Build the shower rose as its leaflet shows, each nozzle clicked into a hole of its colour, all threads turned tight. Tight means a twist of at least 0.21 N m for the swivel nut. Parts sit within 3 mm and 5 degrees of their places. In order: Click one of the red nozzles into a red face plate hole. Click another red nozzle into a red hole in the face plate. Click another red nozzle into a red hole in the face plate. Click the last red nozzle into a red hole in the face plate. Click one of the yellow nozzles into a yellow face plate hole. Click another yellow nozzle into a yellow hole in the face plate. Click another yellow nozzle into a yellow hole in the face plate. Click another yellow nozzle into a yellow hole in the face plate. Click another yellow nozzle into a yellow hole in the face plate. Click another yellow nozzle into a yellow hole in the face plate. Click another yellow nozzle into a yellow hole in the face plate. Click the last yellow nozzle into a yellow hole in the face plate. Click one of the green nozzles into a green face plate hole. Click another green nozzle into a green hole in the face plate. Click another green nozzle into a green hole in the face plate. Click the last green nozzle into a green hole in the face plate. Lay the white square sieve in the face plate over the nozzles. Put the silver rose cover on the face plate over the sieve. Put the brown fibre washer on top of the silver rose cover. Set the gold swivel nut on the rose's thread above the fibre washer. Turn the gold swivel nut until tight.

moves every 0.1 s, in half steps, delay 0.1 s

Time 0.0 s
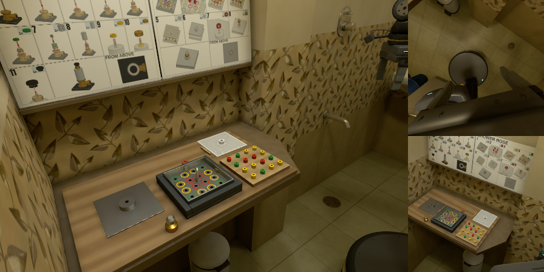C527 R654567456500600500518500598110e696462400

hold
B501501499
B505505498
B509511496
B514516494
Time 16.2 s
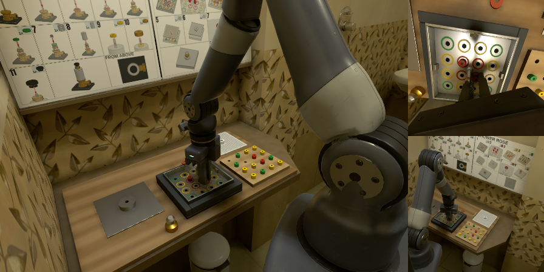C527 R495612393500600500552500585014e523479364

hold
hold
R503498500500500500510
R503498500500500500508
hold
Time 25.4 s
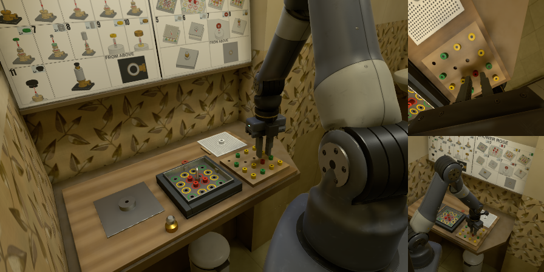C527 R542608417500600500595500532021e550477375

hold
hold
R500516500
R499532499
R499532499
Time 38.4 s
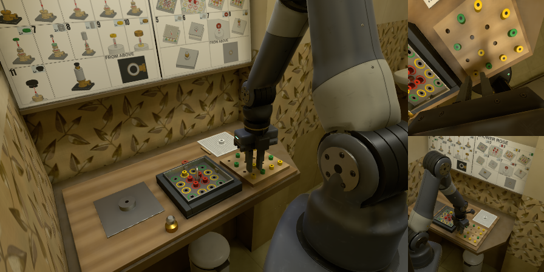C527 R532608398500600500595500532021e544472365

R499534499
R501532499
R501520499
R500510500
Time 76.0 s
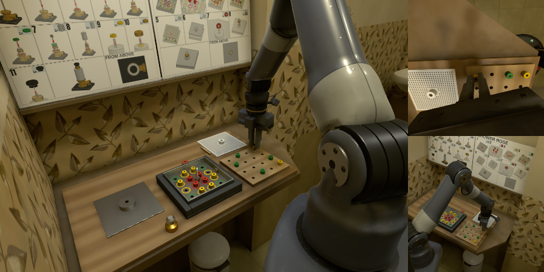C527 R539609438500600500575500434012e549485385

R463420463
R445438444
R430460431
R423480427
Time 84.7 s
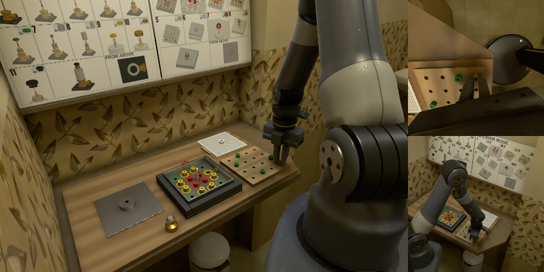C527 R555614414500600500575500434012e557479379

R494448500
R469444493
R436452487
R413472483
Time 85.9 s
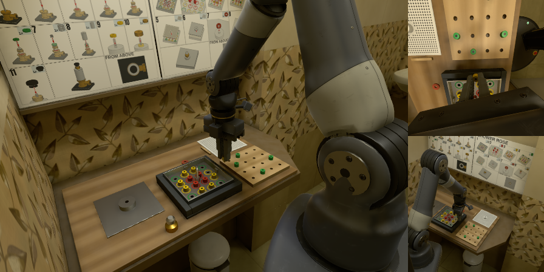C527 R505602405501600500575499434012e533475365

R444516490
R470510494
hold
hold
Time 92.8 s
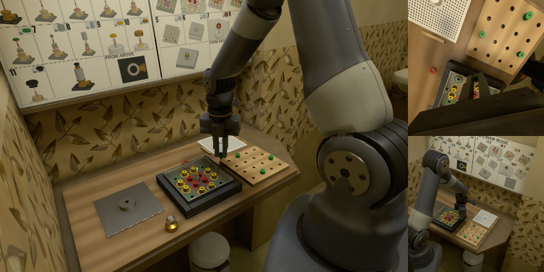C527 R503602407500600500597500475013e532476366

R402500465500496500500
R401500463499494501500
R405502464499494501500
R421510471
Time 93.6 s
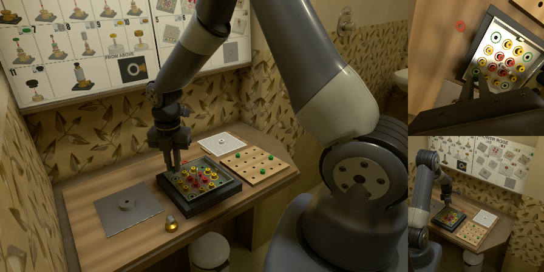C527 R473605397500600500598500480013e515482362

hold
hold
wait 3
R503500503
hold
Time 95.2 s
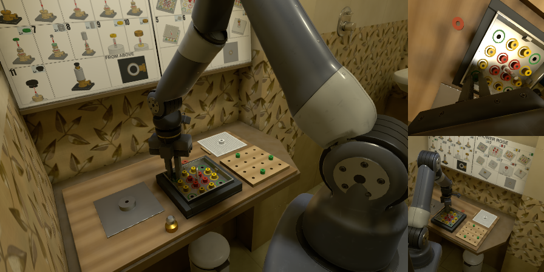C527 R473611397500600500598500480013e513485365

R501524499
R501508499
R501502499
hold
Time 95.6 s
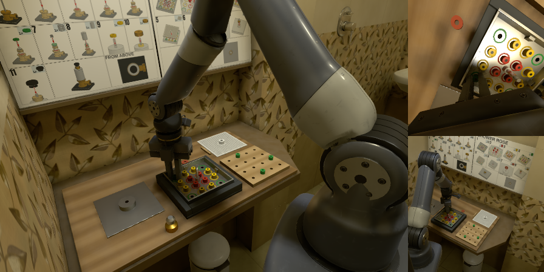C527 R473612397500600500598500480013e512486365

hold
R501500499500500500510
R501500499500500500508
hold
R503500500
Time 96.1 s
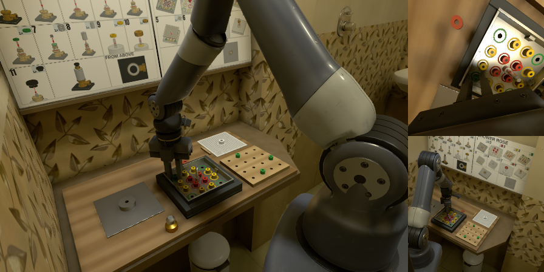C527 R473612397500600500598500480021e512486365

R503484500
R501456501
R519450512
R555474532
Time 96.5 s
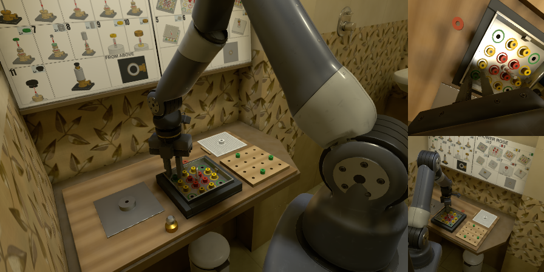C527 R473606397500600500598500480021e516482363

R580494546
R583498552
R584500550
R584500550500500500500
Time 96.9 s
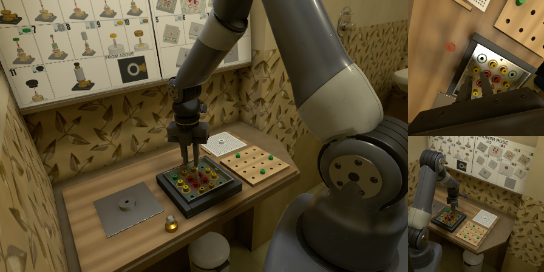C527 R490605407500600500598500480021e525480368

R584498550
R583498552
R584500550
R584500550
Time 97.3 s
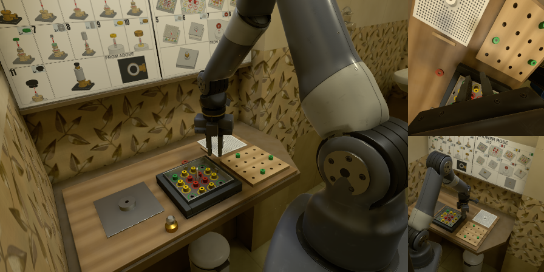C527 R508605418500600500598500480021e535480374

R571506544
R554518533
R533520520
R516510506
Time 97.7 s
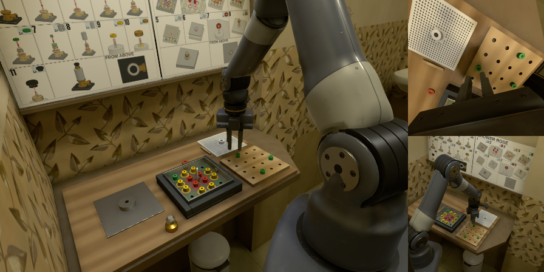C527 R523607427500600500598500480021e540482380

R503500500
hold
hold
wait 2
R499500499
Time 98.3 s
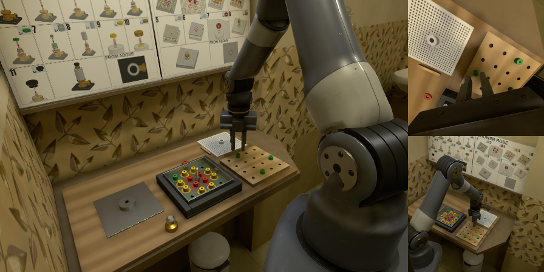C527 R524608427500600500598500480021e541482380

hold
hold
hold
R500516500
R500532500
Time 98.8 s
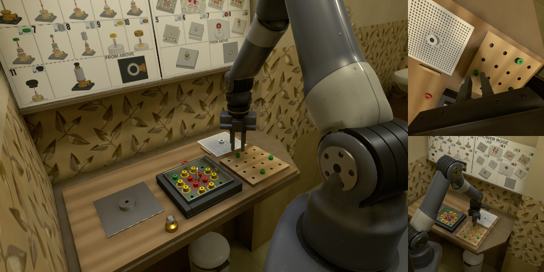C527 R523608427500600500598500480021e540483381

R501530499
R501520499
R501510499
hold
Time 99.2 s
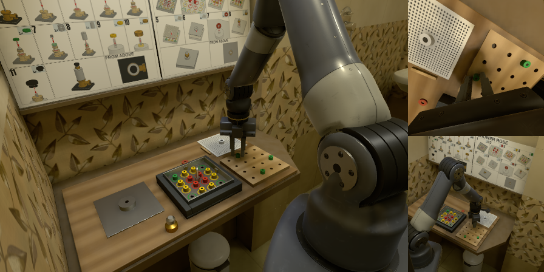C527 R523614427500600500598500480021e539486384

hold
R501498499500500500479
hold
hold
hold
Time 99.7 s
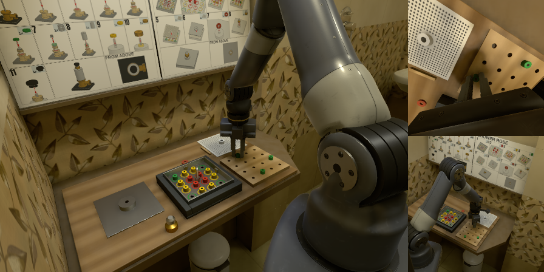C527 R523614427500600500598500480014e539485384

hold
R500500500
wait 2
R500472500
R497444497
R486432479
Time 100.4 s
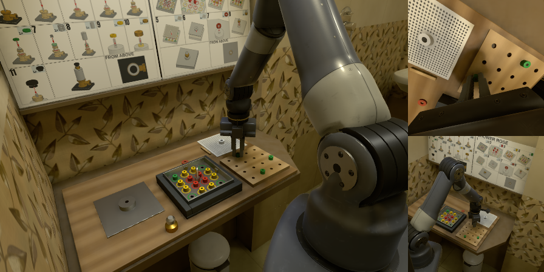C527 R523610427500600500598500480013e540482380

R473432459
R459450441
R449470429
R444488422
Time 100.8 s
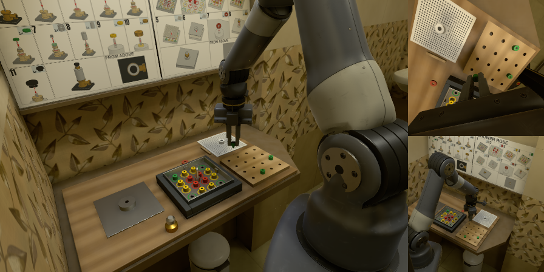C527 R516598417500600500598500480013e539474367

R444496422
R446498423
R446498420
R446500420
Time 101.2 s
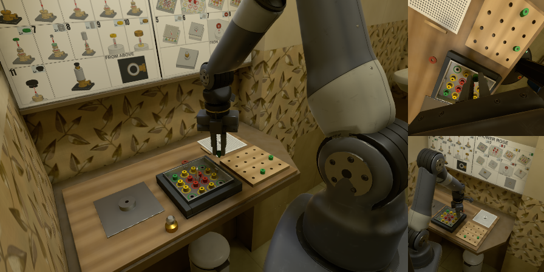C527 R503597400501600500598500480013e534472358

R444502422
R443506423
R449516429
R462530446
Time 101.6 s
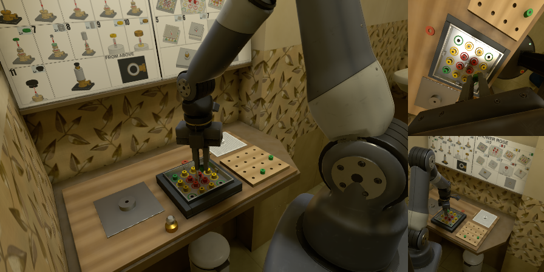C527 R491598383500600500598500480013e528472351

R477538466
R491526486
hold
hold
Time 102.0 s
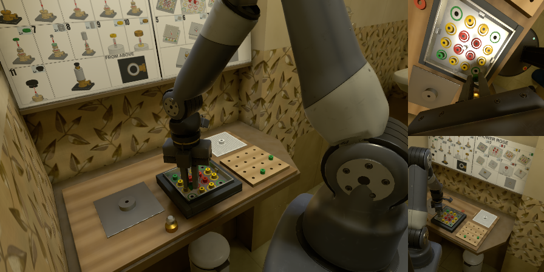C527 R486604377500600500598500480013e523474352

hold
hold
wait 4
R501516501
R503534500
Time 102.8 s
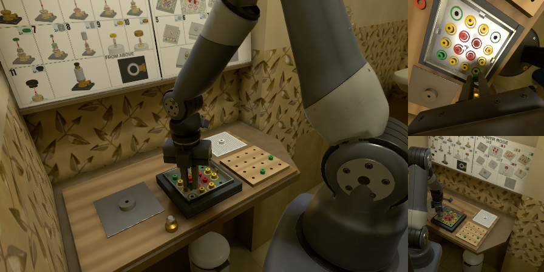C527 R486605377500600500598500480013e522475353

R503536500
R500526500
R501526499
R503528500
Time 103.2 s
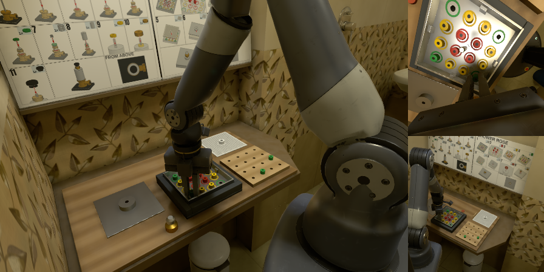C527 R486611377500600500598500480013e518478356

R503518500
R503504500
R501502499
hold
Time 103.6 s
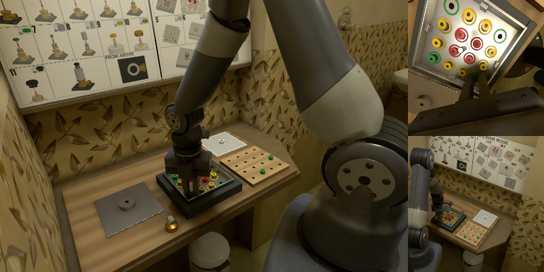C527 R486612377500600500598500480013e517478356

hold
R503502500500500500510
R503502500500500500508
R500500500
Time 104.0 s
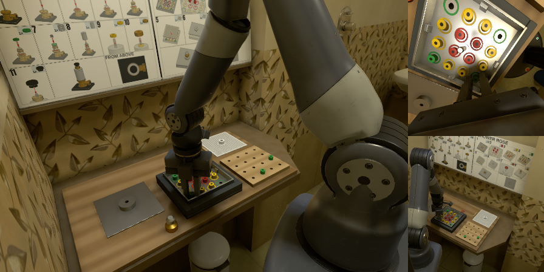C527 R487613377500600500598500480021e517478356

R500498500
R500482500
R501456501
R522452509
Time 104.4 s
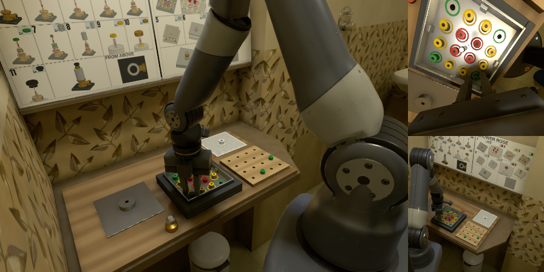C527 R486608377500600500598500480021e520476354

R556474527
R582494540
R587500544
R587500544
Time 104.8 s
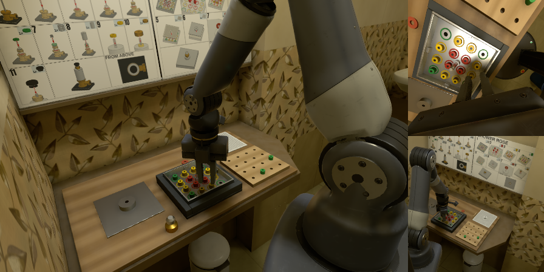C527 R502605385500600500598500480021e530472356

R588500543
R590500544
R588500546
R588500546
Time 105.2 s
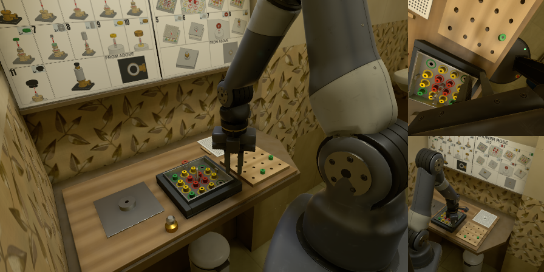C527 R521605394499600500598500480021e540471361

R587500544
R577506538
R559518530
R538520518
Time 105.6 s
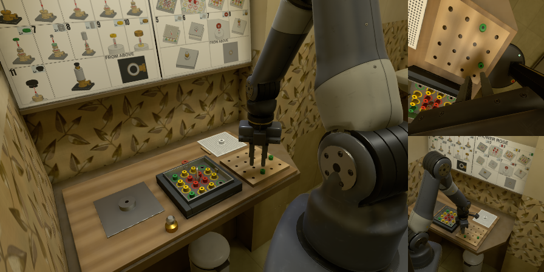C527 R537607402500600500598500480021e548472367

R514510508
hold
hold
hold
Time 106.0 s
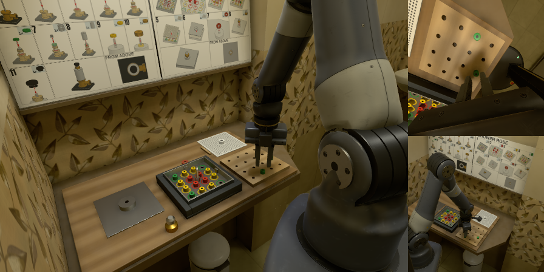C527 R539608403500600500598500480021e548473368

hold
R501516499
R501532499
R501532499
R500520500
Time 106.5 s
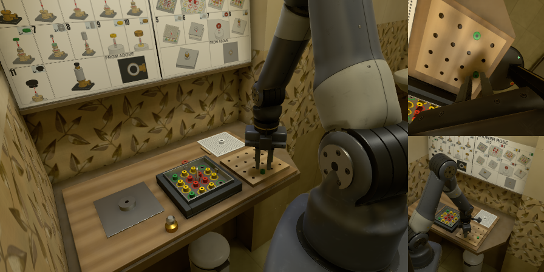C527 R539613403500600500598500480021e547476373

R500510500
hold
hold
R501498499500500500479
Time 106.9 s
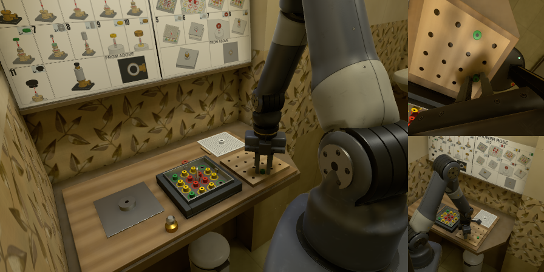C527 R539615403500600500598500480021e547477375

hold
hold
hold
hold
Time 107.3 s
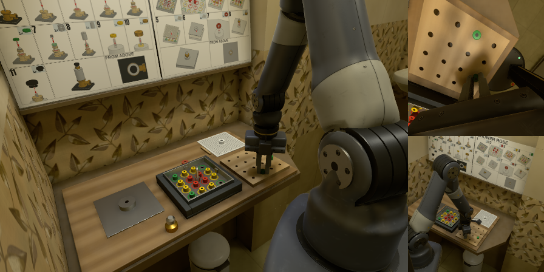C527 R539614403500600500598500480013e547477374

hold
R500472500
R494446500
R469444504
R437454510
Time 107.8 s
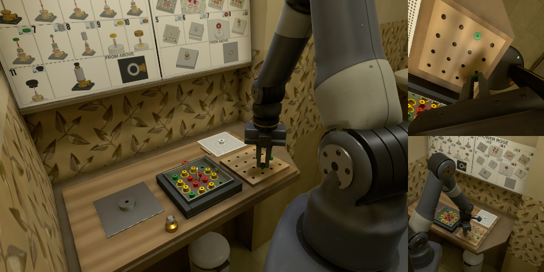C527 R537606404500600500598500480013e548472366

R416474512
R406490514
R403500514
R403500514
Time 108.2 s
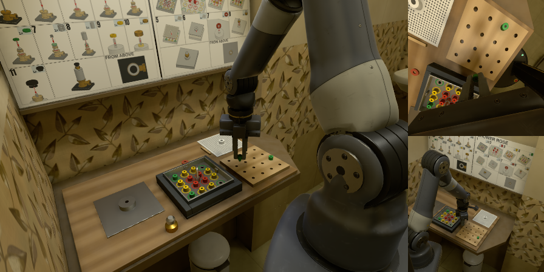C527 R517602407501600500598499480013e538474365

R404500513
R406502514
R424510509
R444516505
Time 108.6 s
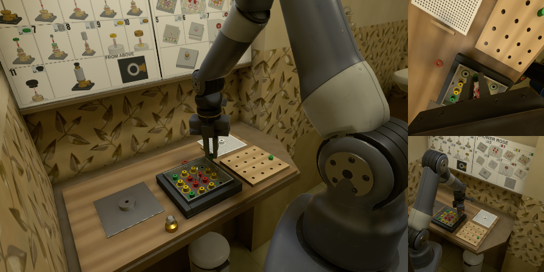C527 R497603410501600500598499480013e528478368

R472510504
R493502502
hold
hold
hold
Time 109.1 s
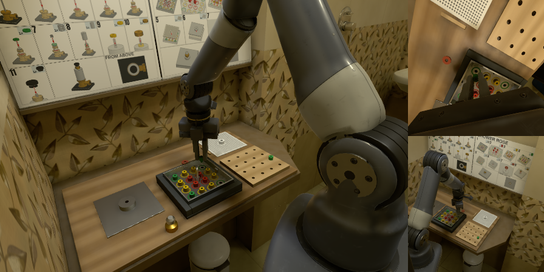C527 R493605410500600500598500480013e526480369

R501514501
R501530501
R501532501
R503528500
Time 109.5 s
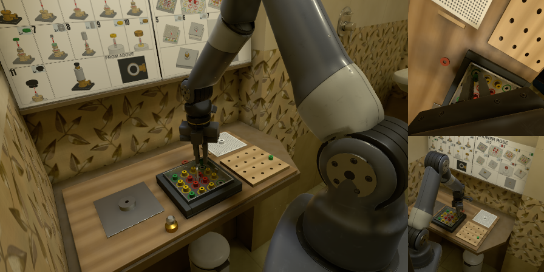C527 R493610410500600500598500480013e524483372

R501526499
R501528499
R501516499
R501504499
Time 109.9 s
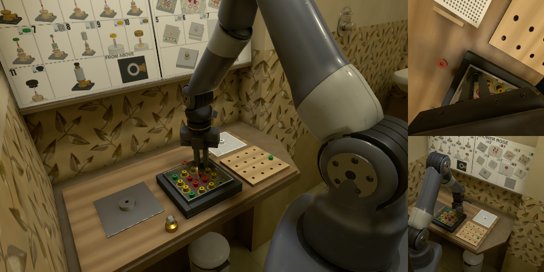C527 R493612410500600500598500480013e523484373

R501502499
hold
hold
R501502499500500500510
R501502499500500500508
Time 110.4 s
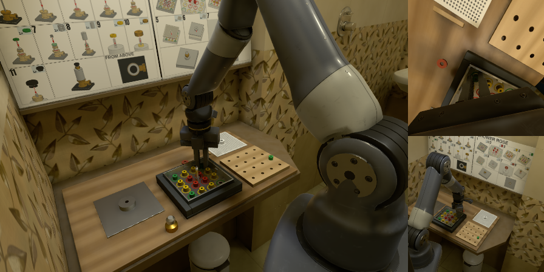C527 R493612410500600500598500480014e523484373

hold
hold
R501482501
R501456501
